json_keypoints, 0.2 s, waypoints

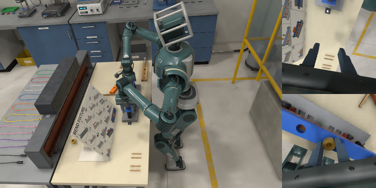R 342 27 137, 0 0 -100, 65 -76 0, 29. L 315 342 216, 0 0 -100, -100 0 0, 45. Base. Camera 111 1160 1099, 10 -73 -67, -99 -6 -9
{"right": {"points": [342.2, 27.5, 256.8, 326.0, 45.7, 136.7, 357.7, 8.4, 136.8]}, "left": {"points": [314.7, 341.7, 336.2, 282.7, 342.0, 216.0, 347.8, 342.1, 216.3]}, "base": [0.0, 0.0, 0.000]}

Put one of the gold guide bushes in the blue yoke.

{"right": {"points": [342.2, 27.7, 248.8, 335.4, 34.6, 128.7, 348.3, 19.4, 128.8]}, "left": {"points": [314.5, 340.8, 335.9, 282.5, 341.2, 215.8, 347.6, 341.3, 216.0]}, "base": [-0.2, -0.5, 0.000]}
